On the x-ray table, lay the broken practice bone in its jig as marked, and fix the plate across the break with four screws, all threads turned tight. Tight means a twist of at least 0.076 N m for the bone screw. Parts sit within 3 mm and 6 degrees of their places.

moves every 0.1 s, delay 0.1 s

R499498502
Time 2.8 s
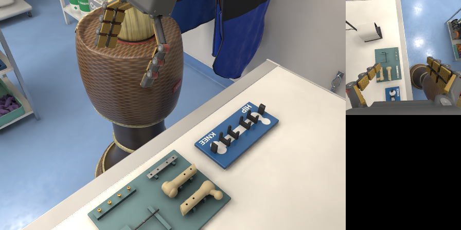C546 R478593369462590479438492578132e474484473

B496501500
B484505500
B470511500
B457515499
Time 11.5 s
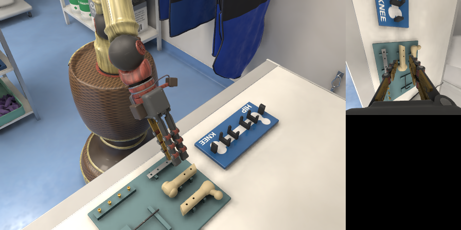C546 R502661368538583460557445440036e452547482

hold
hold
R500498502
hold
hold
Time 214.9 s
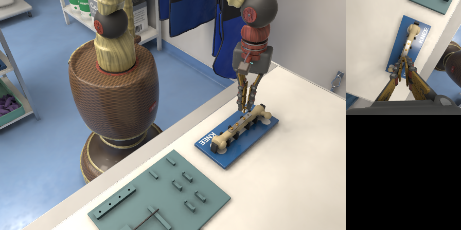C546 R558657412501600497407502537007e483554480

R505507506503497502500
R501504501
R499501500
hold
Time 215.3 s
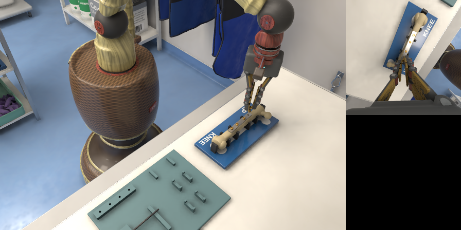C546 R560660414498600501406498533007e486556479

hold
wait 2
R499499500
R498499500
hold
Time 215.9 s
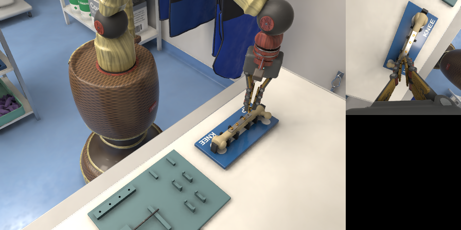C546 R560660414498600501406498533007e486556479

hold
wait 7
R500499500
R500501500
R500502501499501499500
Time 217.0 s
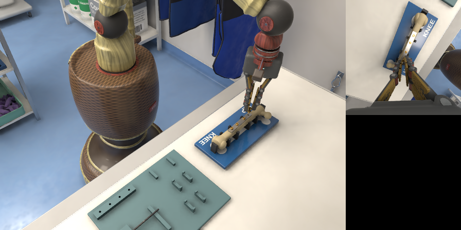C546 R560661414498600501406498533007e486556479

R499503501
R499502501
R499503500
R500502500
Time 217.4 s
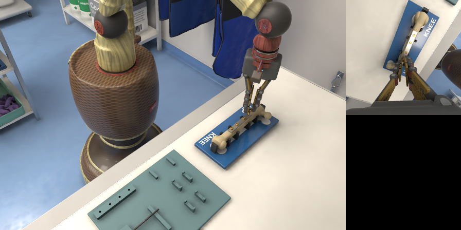C546 R560663414499600500406499534007e486556479

R500501500
R500500500
R500501500
R500501500
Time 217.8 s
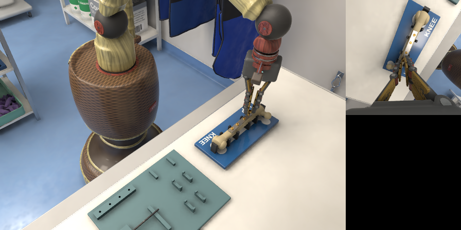C546 R561664414499600500406499534007e486557478

R500502500
R500504500
R499499500
hold
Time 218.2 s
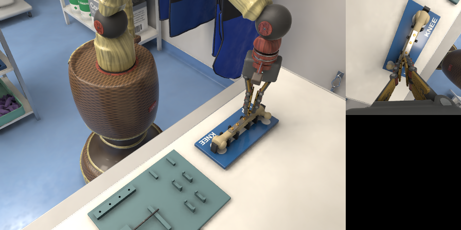C546 R561664414499600500406499534007e487557478

hold
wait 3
R500498500
R500497500
R500495500
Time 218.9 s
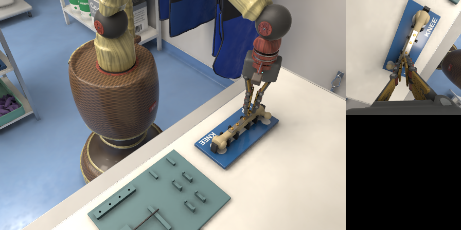C546 R561664414499600500406499534007e487557478

R499494500
R499493500
R499493500
R499495501
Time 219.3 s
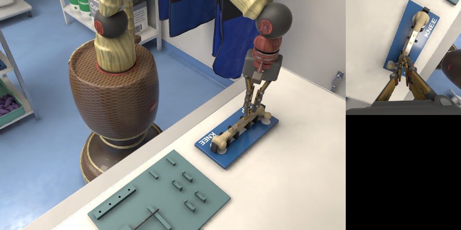C546 R561662414499600500406499534007e486556479

R499496501
hold
hold
hold
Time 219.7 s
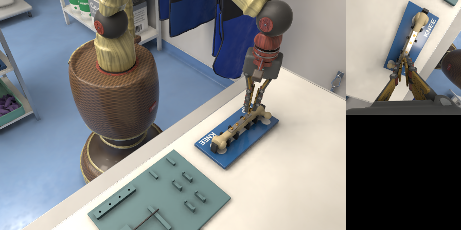C546 R561661414499600500406499534007e486556479

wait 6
R499499501
R499500501
R499501501
R499502501
R499502501
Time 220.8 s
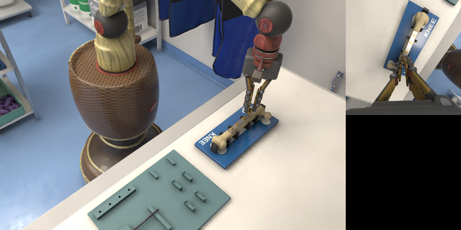C546 R561662414499600500406499534007e486556479

R499502501
R499501501
R500501500
R500502500
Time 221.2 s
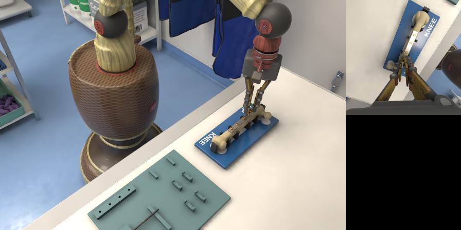C546 R561663414499600500406499534007e486556479

hold
R500499500
hold
hold
